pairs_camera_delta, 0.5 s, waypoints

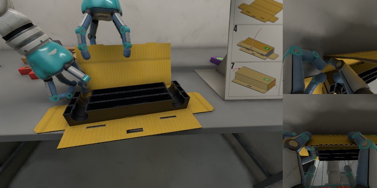R -81 -104 277, 5 93 37, 81 18 -56, 104, tips 0 -58 123, 57 0 123, 0 59 123, -59 0 123. L -156 -11 303, 39 63 67, 39 -77 50, 3, tips 0 -3 121, 19 0 91, 0 -20 91, -19 0 91. Base. Head -21 36. Camera 186, 0 -80 -59

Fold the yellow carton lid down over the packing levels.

R: position x=-5 y=-14 z=+27 rotation rx=-0.4 ry=-0.2 rz=-0.2 grip=-1 thumb thumb_x=+0 thumb_y=+2 thumb_z=+0 index index_x=+1 index_y=+0 index_z=+0 middle middle_x=+0 middle_y=+0 middle_z=+0 ring ring_x=+0 ring_y=+0 ring_z=+0 | L: position x=-4 y=-10 z=+27 rotation rx=-0.2 ry=-0.9 rz=-0.1 grip=+14 thumb thumb_x=+0 thumb_y=+15 thumb_z=+7 index index_x=+0 index_y=+0 index_z=+0 middle middle_x=+0 middle_y=+0 middle_z=+0 ring ring_x=+0 ring_y=+0 ring_z=+0 | base forward=+0 left=+0 turn_left=+0.0
